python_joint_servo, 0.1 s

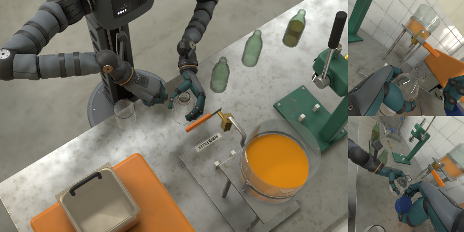R joints 120 62 -113 131 -92 50 -154, 377 -109 1031, 0 0 -100, 70 71 0, 39, tips 15 19 124, 24 73 125, 6 73 125, -10 43 56, -22 42 51. L joints 12 30 -48 119 -21 -33 133, 445 -36 959, 37 -90 -21, -92 -38 0, 49, tips 15 -9 124, 21 -72 125, 4 -74 125, -12 -78 122, -27 -80 109. Torso joints 743. Camera 948 -432 2271, -35 25 -90, 57 82 1
right.servo_j([2.093, 1.084, -1.972, 2.278, -1.610, 0.869, -2.692])
right.gripper.move(0.039)
right.move_thumb(0.015, 0.019, 0.124)
right.move_index(0.024, 0.073, 0.125)
right.move_middle(0.006, 0.073, 0.125)
right.move_ring(-0.010, 0.043, 0.056)
right.move_little(-0.022, 0.042, 0.051)
left.servo_j([0.201, 0.526, -0.839, 2.078, -0.374, -0.583, 2.319])
left.gripper.move(0.049)
left.move_thumb(0.015, -0.009, 0.124)
left.move_index(0.021, -0.072, 0.125)
left.move_middle(0.004, -0.074, 0.125)
left.move_ring(-0.012, -0.078, 0.122)
left.move_little(-0.027, -0.080, 0.109)
torso.move(0.743)

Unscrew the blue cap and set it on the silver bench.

right.servo_j([1.973, 0.999, -2.033, 2.260, -1.867, 0.788, -2.477])
right.gripper.move(0.024)
right.move_thumb(0.018, 0.047, 0.116)
right.move_index(0.023, 0.059, 0.122)
right.move_middle(0.006, 0.059, 0.120)
right.move_ring(-0.011, 0.044, 0.055)
left.servo_j([0.219, 0.389, -0.794, 1.984, -0.486, -0.690, 2.345])
left.gripper.move(0.035)
left.move_thumb(0.016, -0.042, 0.119)
left.move_index(0.021, -0.053, 0.121)
left.move_middle(0.005, -0.060, 0.120)
left.move_ring(-0.012, -0.072, 0.121)
left.move_little(-0.026, -0.077, 0.109)
